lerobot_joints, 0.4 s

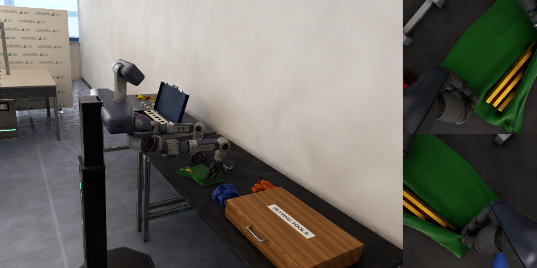R joints -33 65 64 51 -49 -100 -23, 528 -85 882, -67 -4 -74, 71 26 -65, 0, tips 15 41 124, 21 51 126, 2 47 125, -13 47 122, -27 49 109. L joints 21 61 -64 62 61 -96 27, 509 111 883, -66 -4 -75, -74 17 65, 0, tips 13 -45 121, 23 -50 125, 3 -51 125, -12 -51 122, -27 -52 109. Torso joints 597. Base. Camera -312 -1577 1799, 43 83 -35, 90 -43 8
{"right_j1.pos": -33.3, "right_j2.pos": 65.2, "right_j3.pos": 63.7, "right_j4.pos": 51.3, "right_j5.pos": -48.6, "right_j6.pos": -99.9, "right_j7.pos": -23.4, "right_grip.pos": 0, "right_thumb_x.pos": 14.9, "right_thumb_y.pos": 40.7, "right_thumb_z.pos": 124.4, "right_index_x.pos": 21.2, "right_index_y.pos": 51.1, "right_index_z.pos": 125.9, "right_middle_x.pos": 2.3, "right_middle_y.pos": 46.6, "right_middle_z.pos": 125.4, "right_ring_x.pos": -12.8, "right_ring_y.pos": 47.0, "right_ring_z.pos": 122.0, "right_little_x.pos": -27.2, "right_little_y.pos": 49.2, "right_little_z.pos": 109.3, "left_j1.pos": 21.3, "left_j2.pos": 61.4, "left_j3.pos": -64.0, "left_j4.pos": 61.7, "left_j5.pos": 61.5, "left_j6.pos": -96.3, "left_j7.pos": 26.5, "left_grip.pos": 0, "left_thumb_x.pos": 12.6, "left_thumb_y.pos": -44.6, "left_thumb_z.pos": 120.9, "left_index_x.pos": 22.7, "left_index_y.pos": -50.2, "left_index_z.pos": 125.4, "left_middle_x.pos": 2.7, "left_middle_y.pos": -51.2, "left_middle_z.pos": 125.5, "left_ring_x.pos": -12.3, "left_ring_y.pos": -51.1, "left_ring_z.pos": 121.6, "left_little_x.pos": -27.1, "left_little_y.pos": -52.4, "left_little_z.pos": 109.2, "t1.pos": 596.7, "forward.pos": 0.0, "left.pos": 0.0, "turn_left.pos": 0.0}

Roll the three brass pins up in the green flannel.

{"right_j1.pos": -33.3, "right_j2.pos": 65.2, "right_j3.pos": 63.7, "right_j4.pos": 51.3, "right_j5.pos": -48.6, "right_j6.pos": -99.9, "right_j7.pos": -23.4, "right_grip.pos": 0, "right_thumb_x.pos": 19.4, "right_thumb_y.pos": 73.6, "right_thumb_z.pos": 107.6, "right_index_x.pos": 18.9, "right_index_y.pos": 29.5, "right_index_z.pos": 115.7, "right_middle_x.pos": 4.7, "right_middle_y.pos": 37.7, "right_middle_z.pos": 120.6, "right_ring_x.pos": -12.8, "right_ring_y.pos": 47.8, "right_ring_z.pos": 121.9, "right_little_x.pos": -27.5, "right_little_y.pos": 49.5, "right_little_z.pos": 109.3, "left_j1.pos": 26.3, "left_j2.pos": 59.3, "left_j3.pos": -66.3, "left_j4.pos": 78.0, "left_j5.pos": 54.4, "left_j6.pos": -97.5, "left_j7.pos": 38.6, "left_grip.pos": 31, "left_thumb_x.pos": 13.2, "left_thumb_y.pos": -23.1, "left_thumb_z.pos": 123.5, "left_index_x.pos": 22.6, "left_index_y.pos": -70.1, "left_index_z.pos": 127.0, "left_middle_x.pos": 2.7, "left_middle_y.pos": -67.9, "left_middle_z.pos": 125.7, "left_ring_x.pos": -12.3, "left_ring_y.pos": -65.7, "left_ring_z.pos": 121.6, "left_little_x.pos": -27.9, "left_little_y.pos": -68.0, "left_little_z.pos": 109.4, "t1.pos": 596.7, "forward.pos": 0.0, "left.pos": 0.1, "turn_left.pos": 0.0}
